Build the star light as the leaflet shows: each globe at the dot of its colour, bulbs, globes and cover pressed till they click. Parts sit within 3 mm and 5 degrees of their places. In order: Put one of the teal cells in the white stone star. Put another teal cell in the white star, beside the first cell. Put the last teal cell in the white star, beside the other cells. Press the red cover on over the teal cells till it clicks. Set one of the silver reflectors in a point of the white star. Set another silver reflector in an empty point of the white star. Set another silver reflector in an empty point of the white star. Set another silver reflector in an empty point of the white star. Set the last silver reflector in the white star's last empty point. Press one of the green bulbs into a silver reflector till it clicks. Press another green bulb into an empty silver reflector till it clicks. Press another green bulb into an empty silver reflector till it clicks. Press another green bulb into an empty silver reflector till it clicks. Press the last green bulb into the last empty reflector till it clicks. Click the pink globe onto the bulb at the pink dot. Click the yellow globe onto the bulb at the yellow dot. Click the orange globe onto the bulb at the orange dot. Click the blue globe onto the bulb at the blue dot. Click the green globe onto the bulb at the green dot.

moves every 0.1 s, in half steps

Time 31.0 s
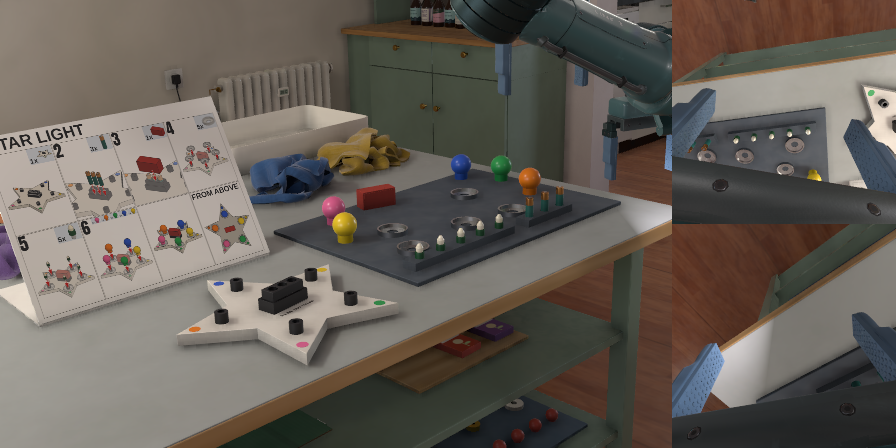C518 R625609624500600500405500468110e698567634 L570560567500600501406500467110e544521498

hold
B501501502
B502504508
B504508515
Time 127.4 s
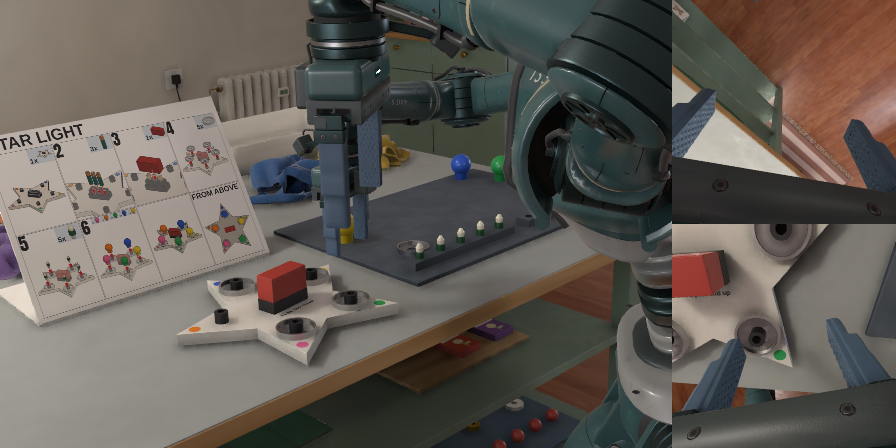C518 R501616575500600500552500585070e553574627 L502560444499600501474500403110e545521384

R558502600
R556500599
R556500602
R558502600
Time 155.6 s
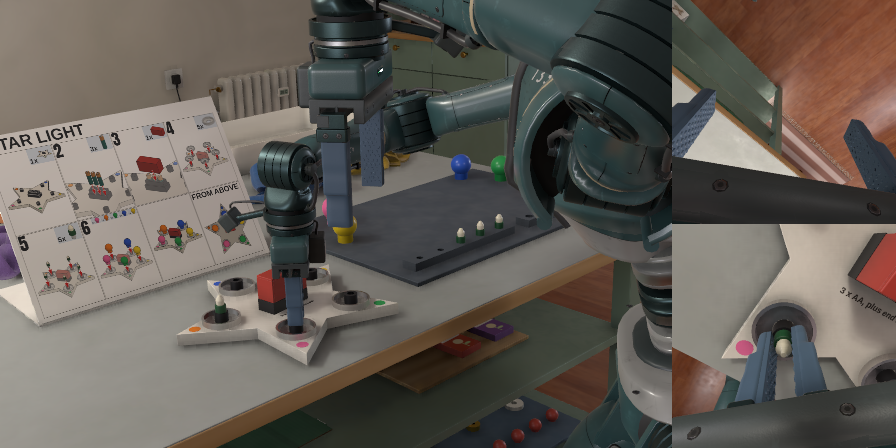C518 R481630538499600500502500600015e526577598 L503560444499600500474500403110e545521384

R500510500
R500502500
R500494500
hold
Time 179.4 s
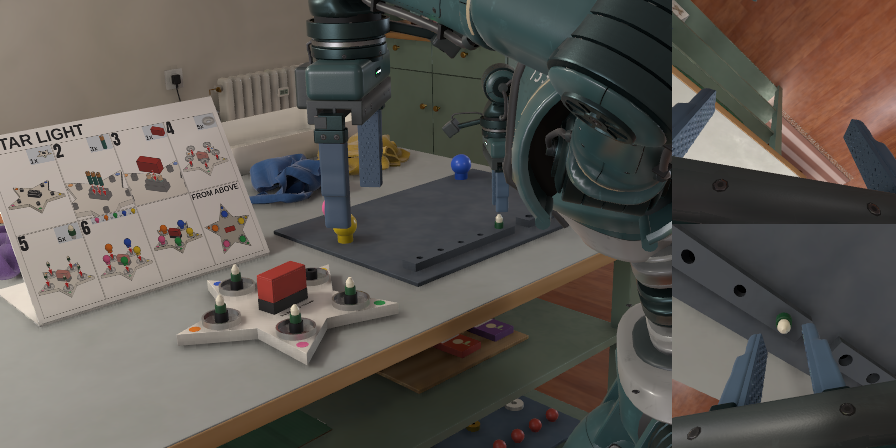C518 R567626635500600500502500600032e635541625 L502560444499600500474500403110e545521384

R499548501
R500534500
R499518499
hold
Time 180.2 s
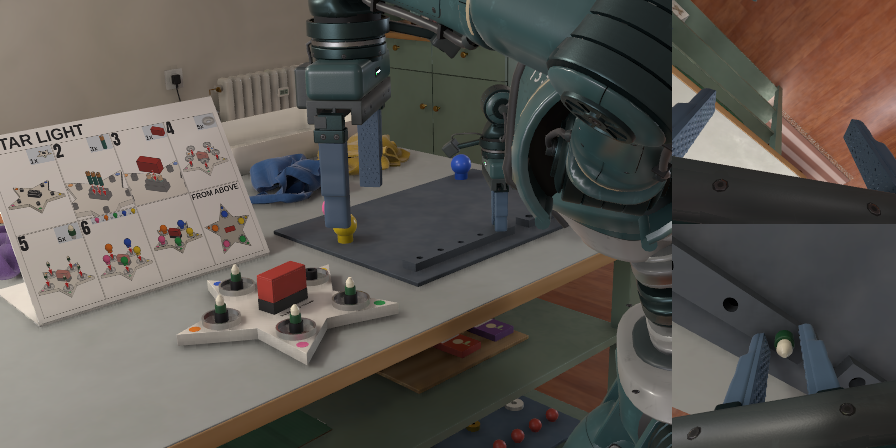C518 R567634635500600500502500600026e632542627 L502560444499600500474500403110e545521384

hold
hold
hold
hold
R500488500
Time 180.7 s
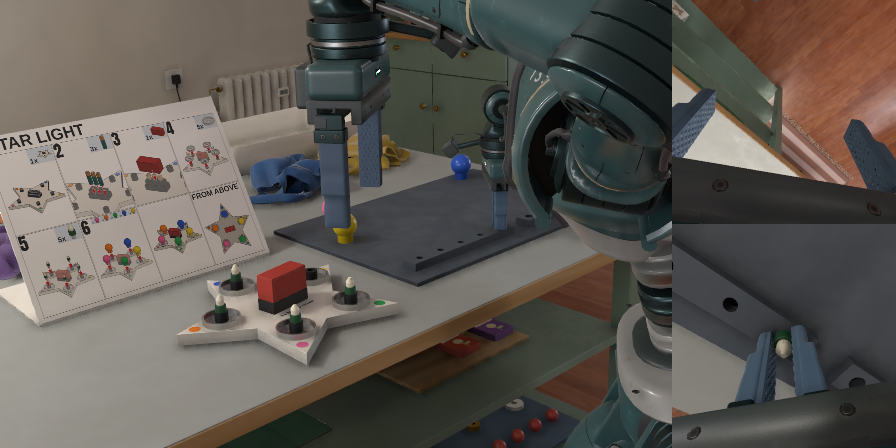C518 R567634635500600500502500600015e632542627 L502560444499600500474500403110e545521384

R500466500
R494442497
R484422491
R463422478
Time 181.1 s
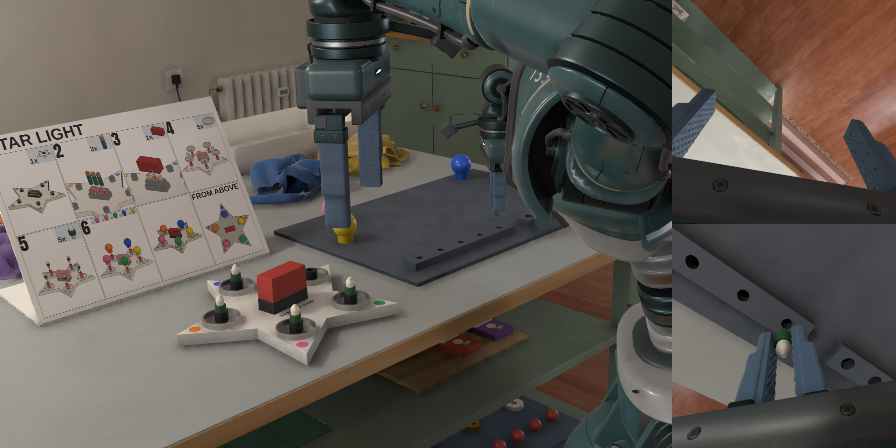C518 R566622634500600500502500600015e635540625 L502560444499600500474500403110e545521384

R439440464
R420464452
R407486445
R404498443
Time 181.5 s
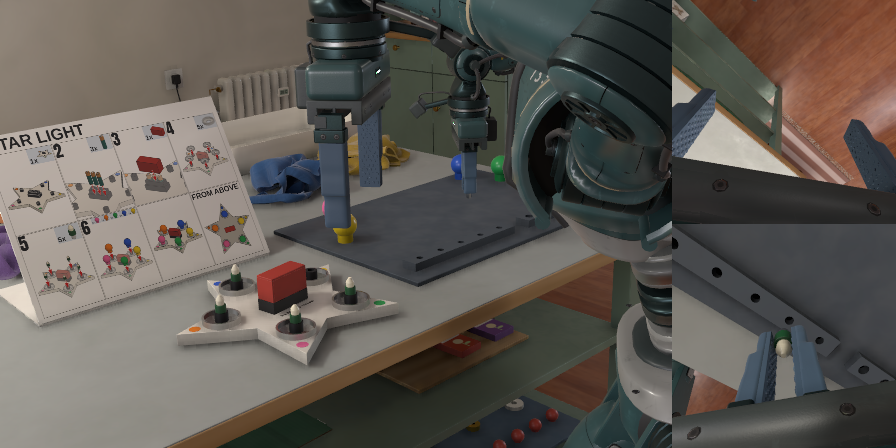C518 R550613624500600500502500600015e623546632 L502560444499600500474500403110e545521384

R404500443
R405500441
R405500441
R404500443
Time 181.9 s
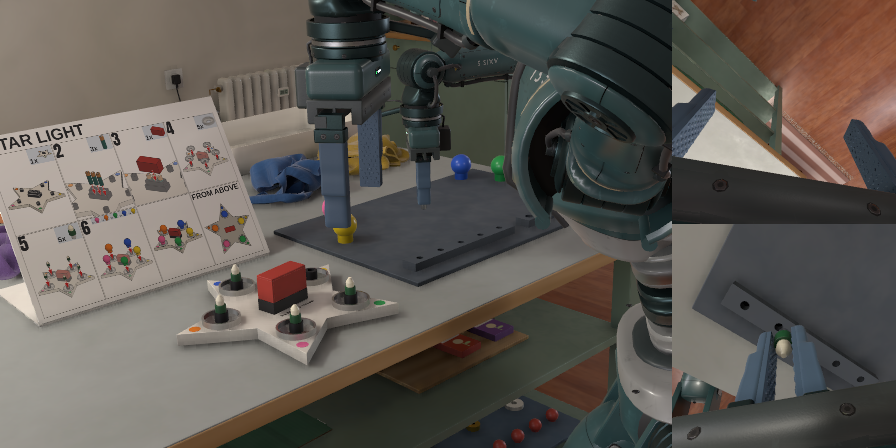C518 R530614612500600500502500600015e599558639 L502560444499600500474500403110e545521384

R404500443e378538498
R404500443
R404500443
R405500441
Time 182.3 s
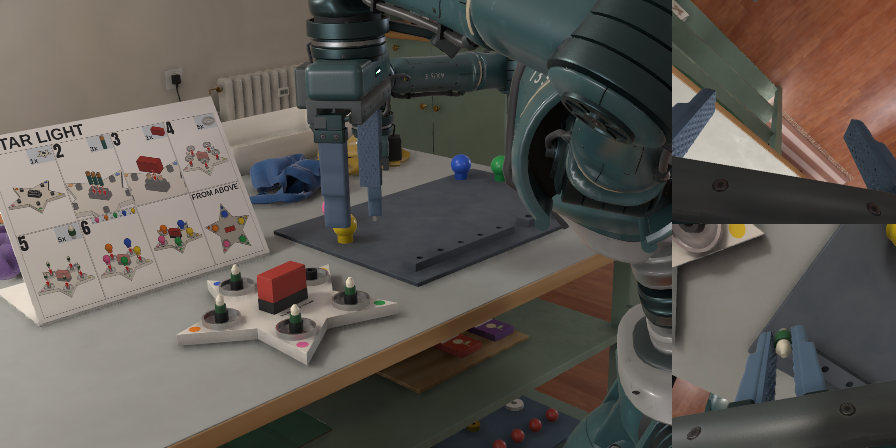C518 R509613600501600500502500600015e573566637 L502560444499600500474500403110e545521384

R405502441
R409510445
R418526450
R439536464
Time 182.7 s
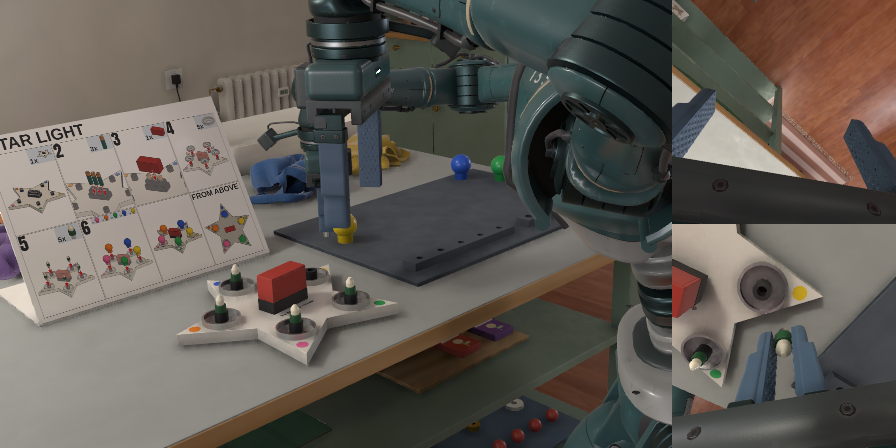C518 R492615590501600500502500600015e552570628 L502560444499600500474500403110e545521384

R465540479
R487536491
R497528497
R500518500
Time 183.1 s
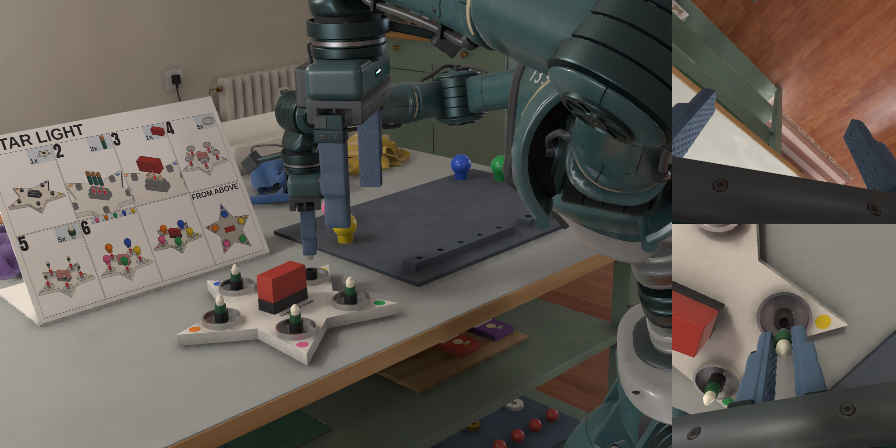C518 R485623585500600500502500600015e548573624 L502560444499600500474500403110e545521384

R500510503
hold
R500502500
hold
hold
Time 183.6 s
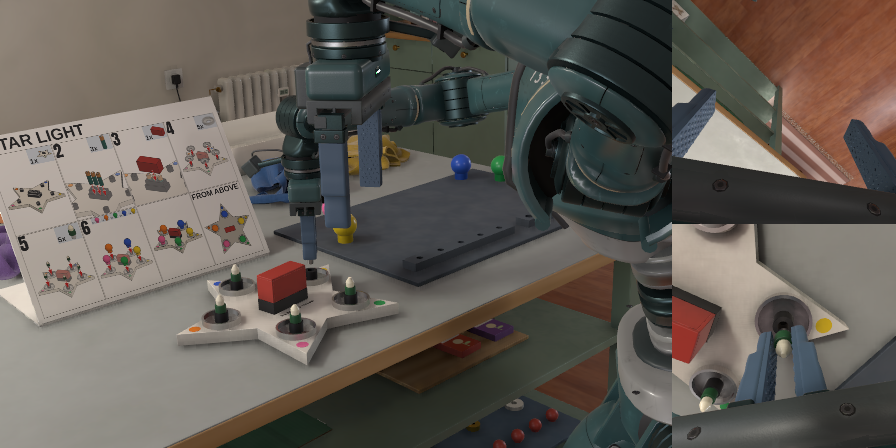C518 R485625586500600500502500600015e549574624 L502560444499600500474500403110e545521384

hold
R500506500
R500512497
R500514497
R500512500
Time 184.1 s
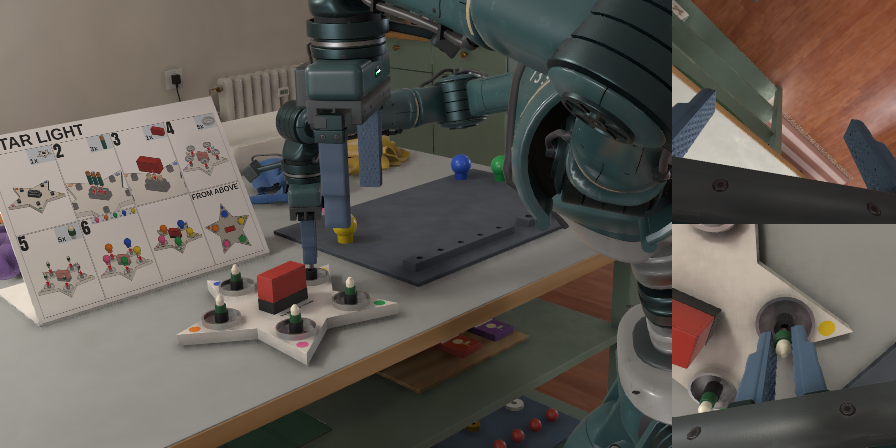C518 R485627585500600500502500600015e549575624 L502560444499600500474500403110e545521384

R500512500
R500512500
R500512500
R500512500
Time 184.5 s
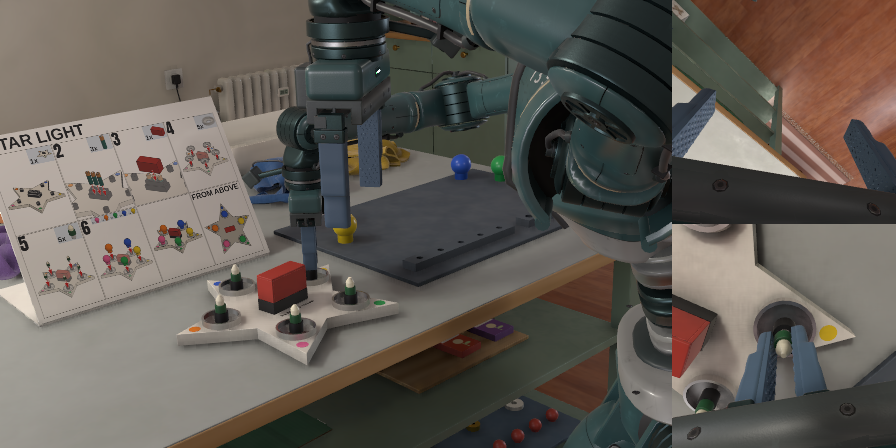C518 R485629585500600501502499600015e549575624 L502560444499600500474500403110e545521384

R500516500
R500520500
R500524500
R500526500
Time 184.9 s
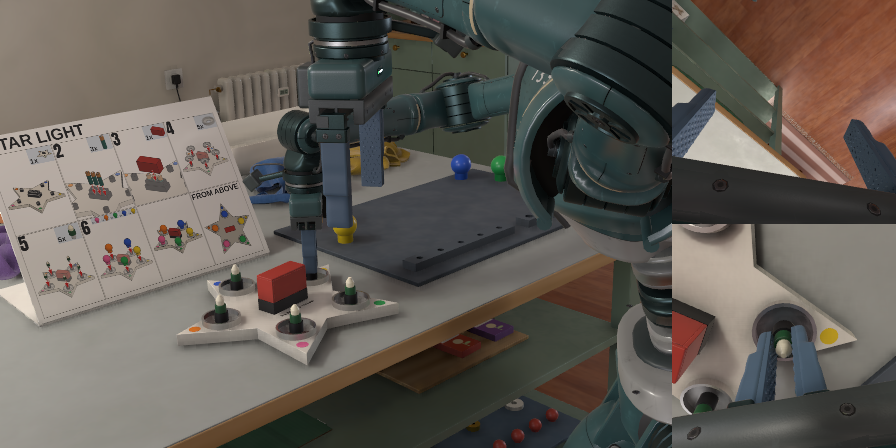C518 R485630585500600500502500600015e549576624 L503560444499600501474500403110e545521384

R501518499
R501510499
R501502499
R501496499
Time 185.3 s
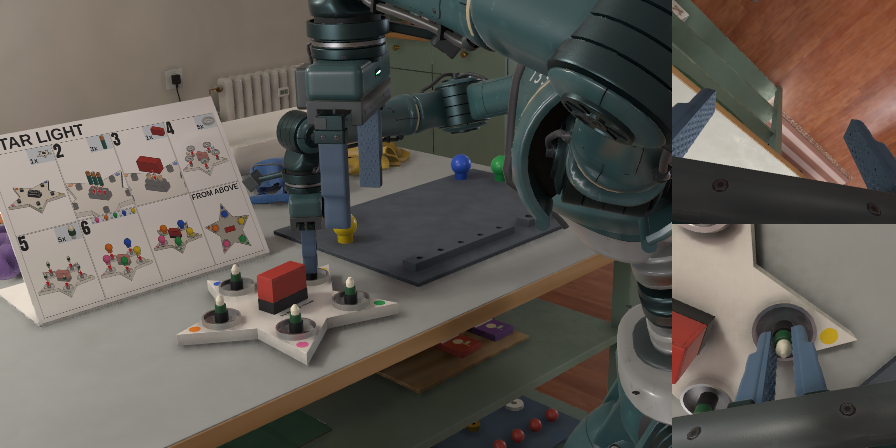C518 R485630585500600500502500600015e549576624 L502560444499600500474500403110e545521384

R501494499
hold
hold
R501494499500500500540
R501494499500500500540
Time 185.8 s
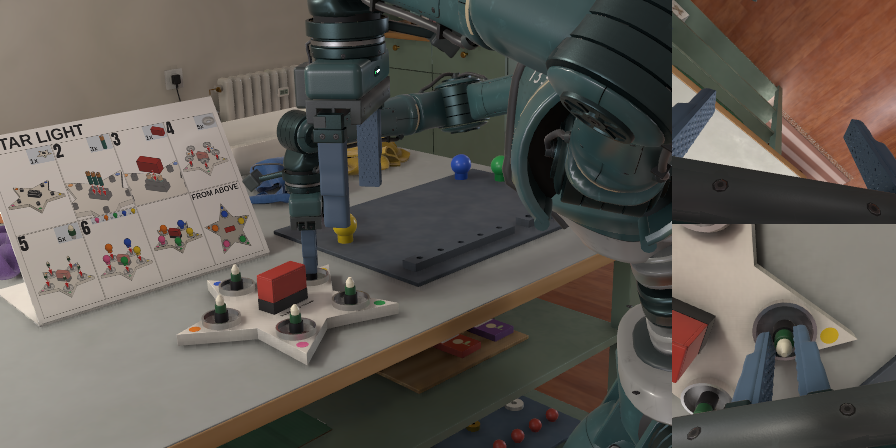C518 R485630585500600500502500600022e549576624 L502560444499600500474500403110e545521384

R500494500500500500540
hold
hold
hold
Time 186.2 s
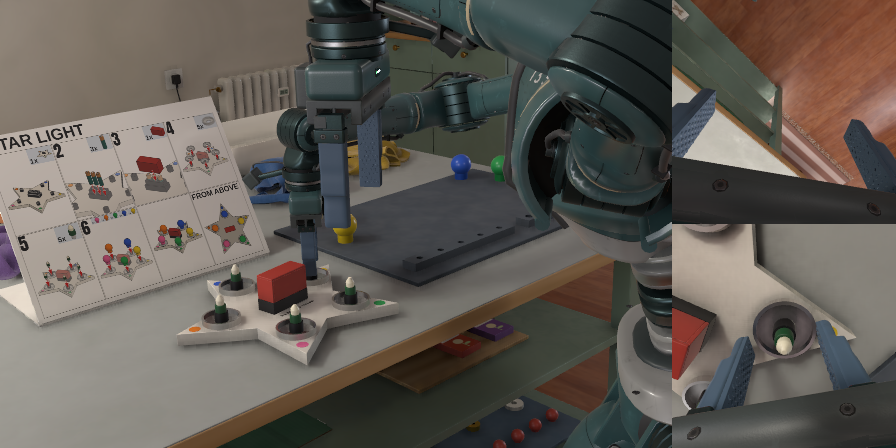C518 R485629585500600500502500600058e549576624 L502560444499600500474500403110e545521384

hold
hold
R500490500
R500470500
R502452513
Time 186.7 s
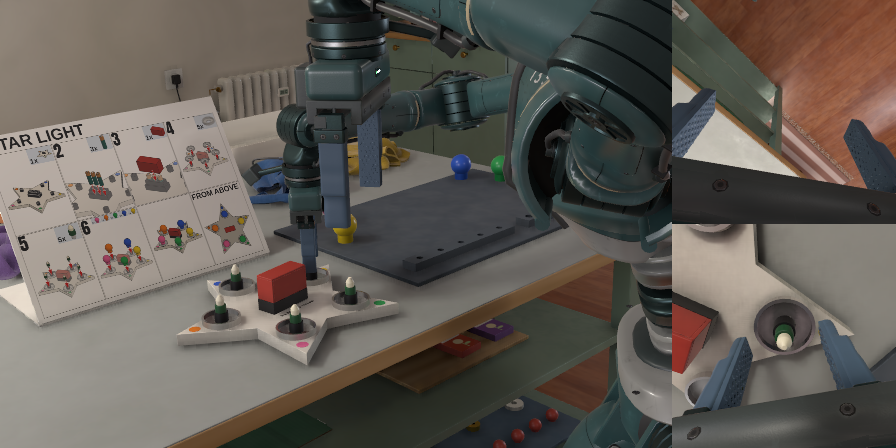C518 R485627585500600500502500600058e549575624 L502560444499600500474500403110e545521384

R503444535
R506454562
R510472587
R511488601
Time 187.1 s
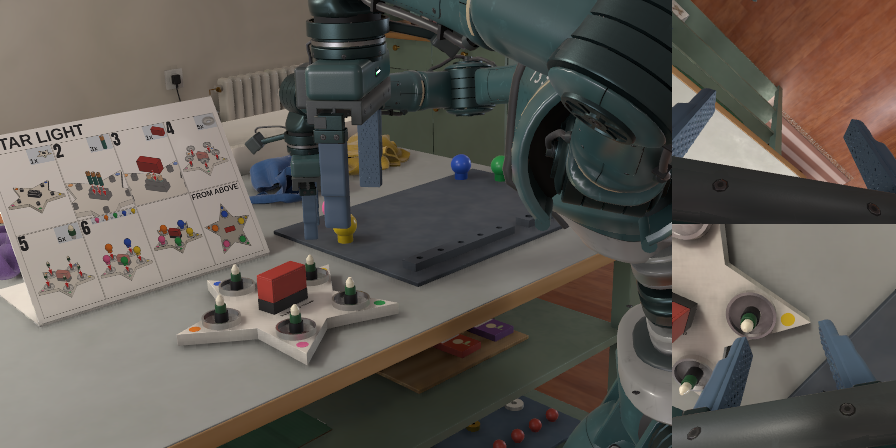C518 R486618595500600500502500600058e554570629 L502560444499600500474500403110e545521384

R511496607
R511500607
R513502608
R513502608
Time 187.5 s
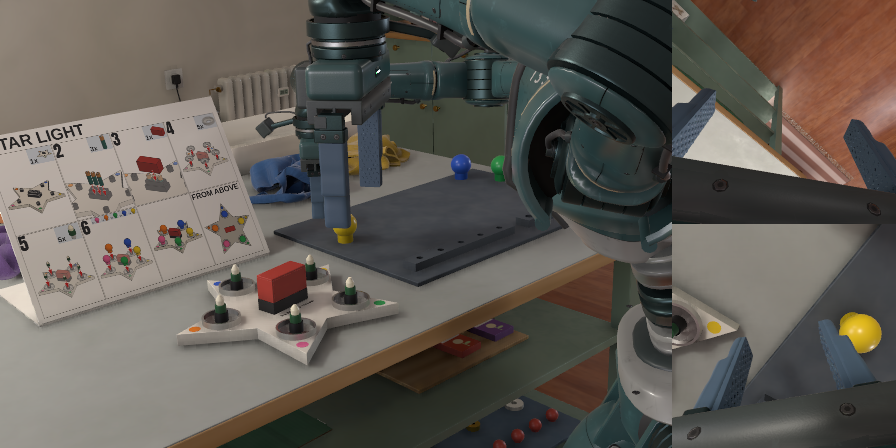C518 R489617620500600500502500600058e562568633 L502560444499600500474500403110e545521384

R513500608
R511500607
R510500606
R511502604
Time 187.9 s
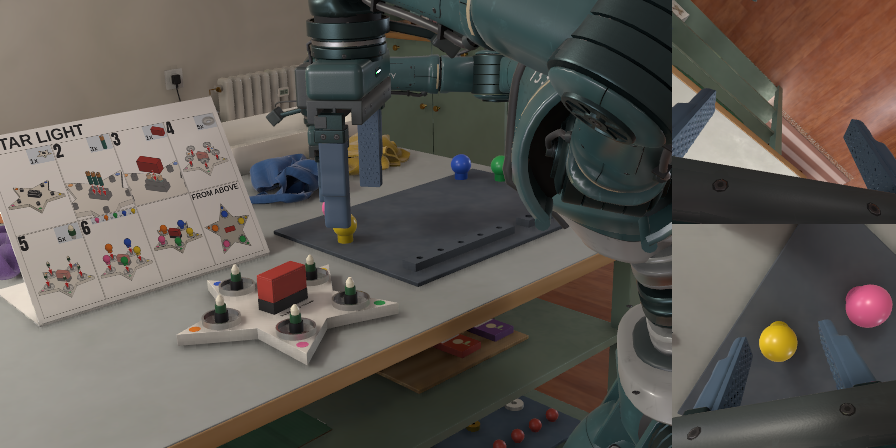C518 R491617643500600500502500600058e566566635 L502560444499600500474500403110e545521384

R511506599
R510512582
R507520555
R503520530
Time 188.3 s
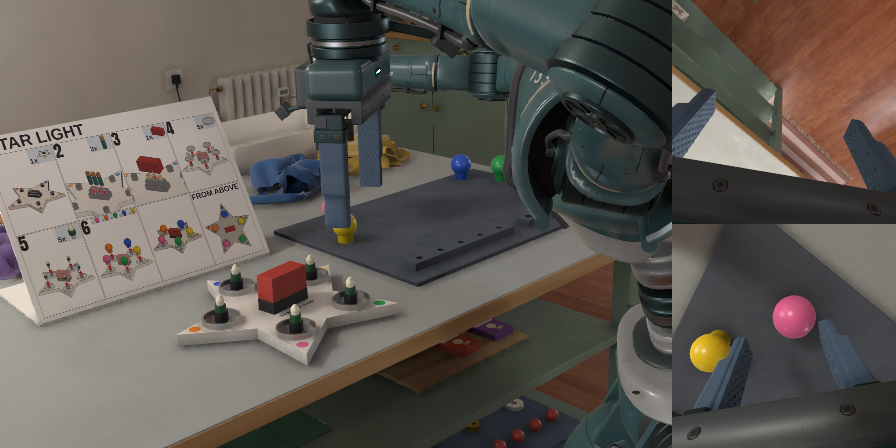C518 R494619660500600499502501600058e564566634 L502560444499600500474500403110e545521384

R501516511
R499510504
hold
R500500500
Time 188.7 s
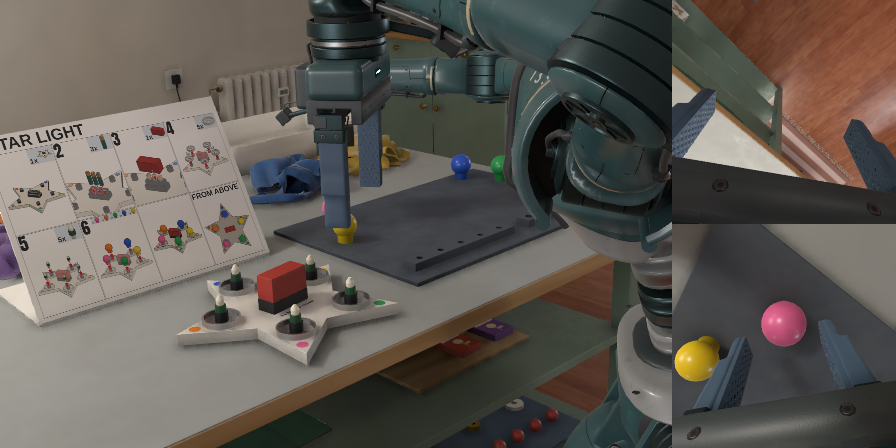C518 R494622662500600500502500600058e563567634 L502560444499600500474500403110e545521384

hold
hold
R500520500
R500540500
R501548499
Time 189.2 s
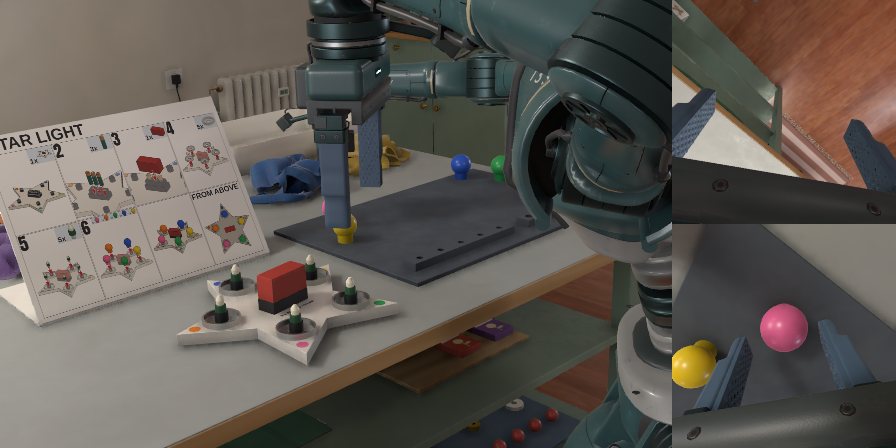C518 R494625662500600500502500600058e563568633 L502560444499600500474500403110e545521384

R500544500
R500532500
R500518500
hold
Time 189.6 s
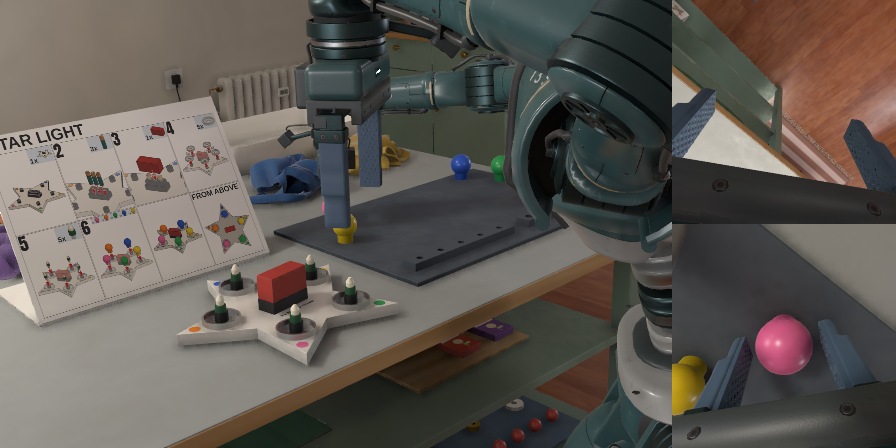C518 R494632662500600500502500600058e563570633 L502560444499600500474500403110e545521384

hold
hold
R500500500500500500460
R500500500500500500460
R500500500500500500460
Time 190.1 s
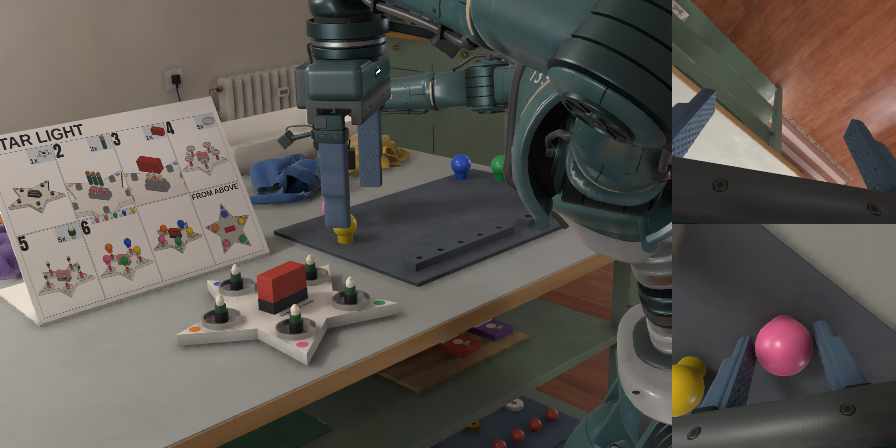C518 R494633662500600500502500600046e563571633 L502560444499600500474500403110e545521384

R500500500500500500460
R500500500500500500490
R500500500500500500490
R500488500500500500490
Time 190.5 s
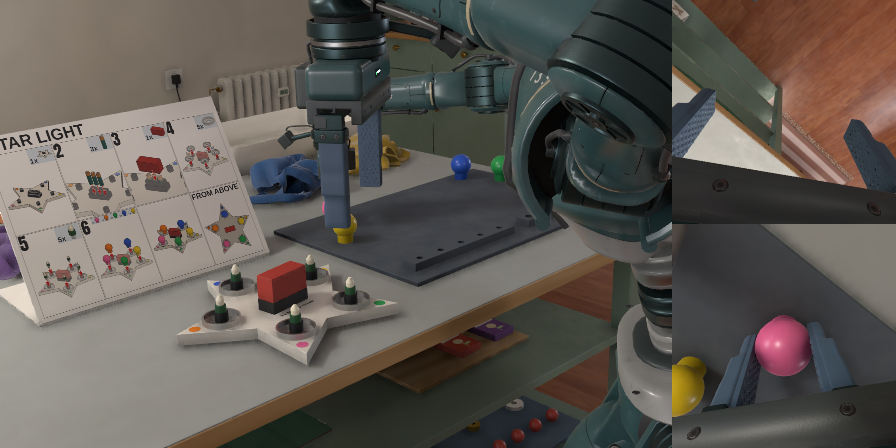C518 R494632662500600500502500600040e563571633 L502560444499600500474500403110e545521384

R500468500
R500442494497500500500
R499420483
R496418459496500499500
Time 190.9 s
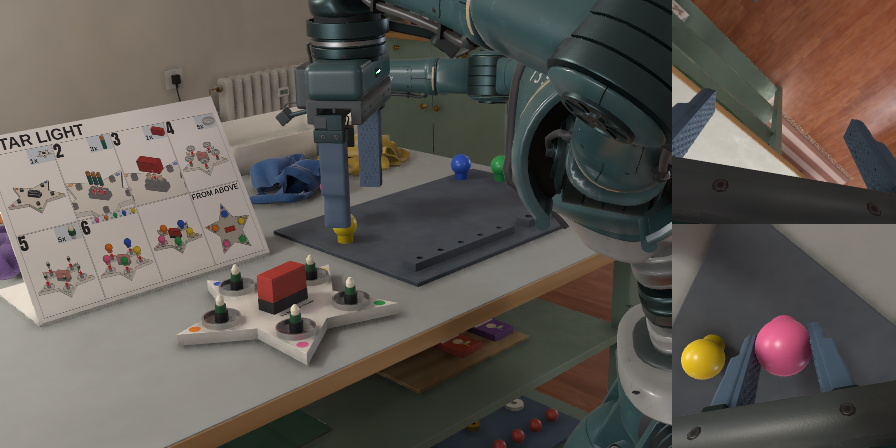C518 R494619659500600499502501600040e564567634 L502560444499600500474500403110e545521384

R492434431496500499500
R490460407496500499500e509484505
R489482396496500499500e506492503
R490496389494500500500e499506499
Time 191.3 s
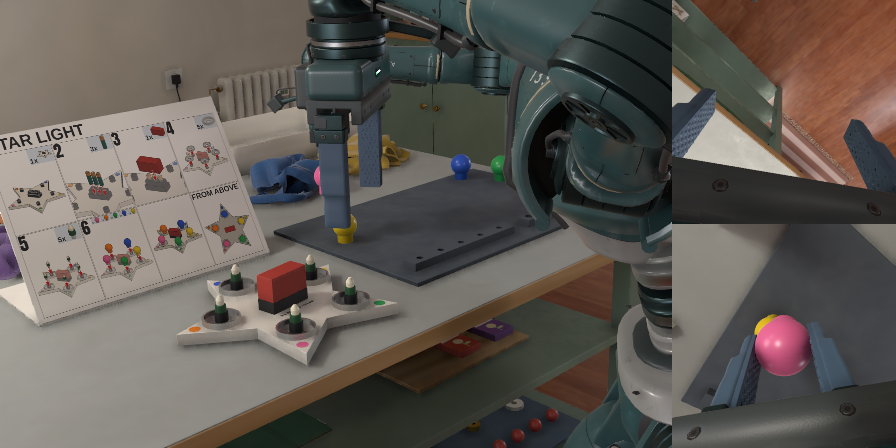C518 R492612643500600497502503600040e566563635 L502560444499600500474500403110e545521384

R490502386494500500500e493510496
R488502387494500500500
R488500387494500500500
R487498386494500500500
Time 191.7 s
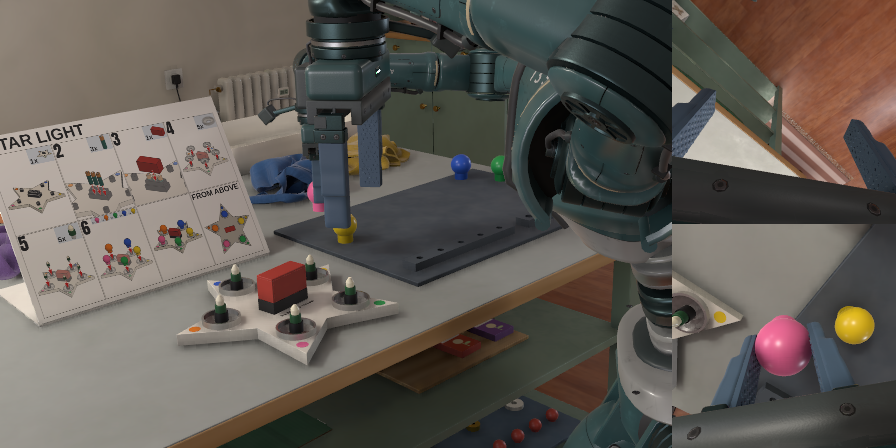C518 R489612615499600493502507600040e563566634 L502560444499600500474500403110e545521384

R488500387496500499500
R488500387496500499500
R488500387494500500500
R488500387494500500500
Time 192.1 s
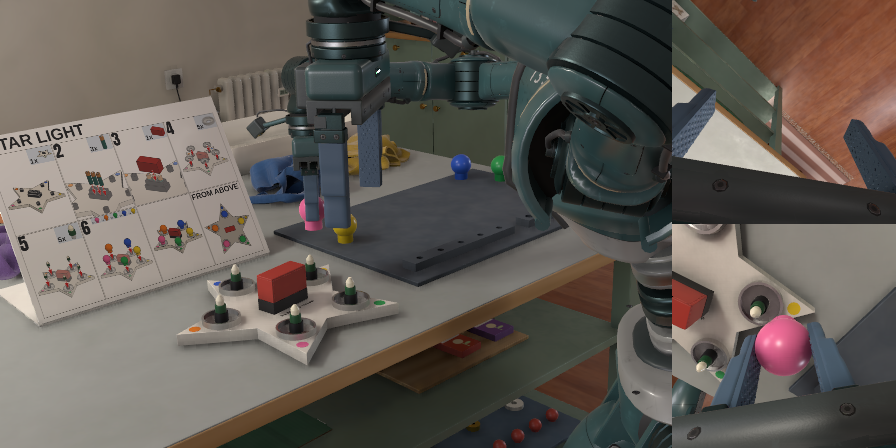C518 R486612592500599490502510599040e555568629 L502560444499600500474500403110e545521384

R489500390
R489500390496500499500
R487498389494500500500
R488500387
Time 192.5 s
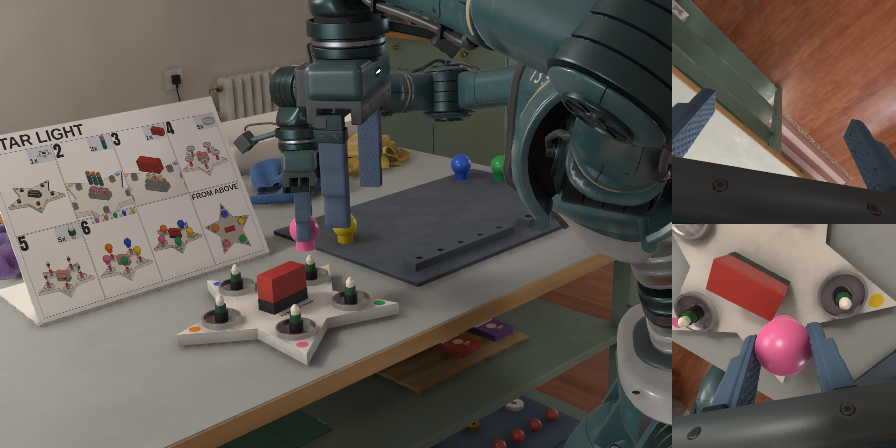C518 R484612568500599487502513599040e543570621 L502560444499600500474500403110e545521384

R488500387496500502500
R490502391494500500500
R489504399
R491508417497500500500
